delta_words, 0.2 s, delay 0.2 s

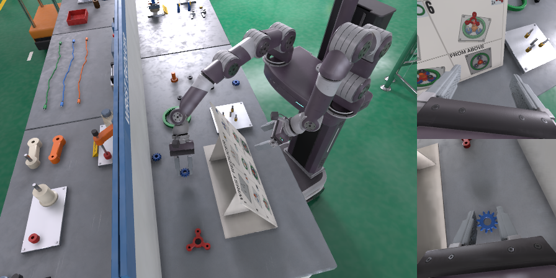R -136 933 595, 6 75 -66, -99 -1 -11, 39. L 178 862 703, -66 71 25, 35 -1 94, 94. Base. Camera 974, -3 77 63, 100 4 0

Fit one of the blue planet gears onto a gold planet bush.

R right 22 up 40 away 73 ccw 1 close 39 L right 0 tipaway 0 B500500500
